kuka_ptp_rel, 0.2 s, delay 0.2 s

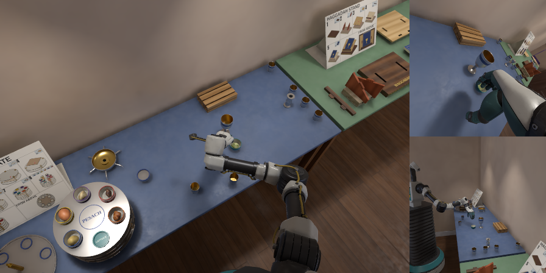R joints -2 60 97 25 -96 95, 347 -619 101, -6 2 -100, -4 -100 -2, 71, tips 15 4 124, 21 90 125, 4 90 125, -13 91 122, -28 93 108. Torso joints 342. Base. Camera 217 35 1268, 16 -50 -85, -95 -33 2

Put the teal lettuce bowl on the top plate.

PTP_REL {A1 -0.49, A2 1.31, A3 -5.69, A4 1.99, A5 2.22, A6 3.47}
GRIP(72.0)
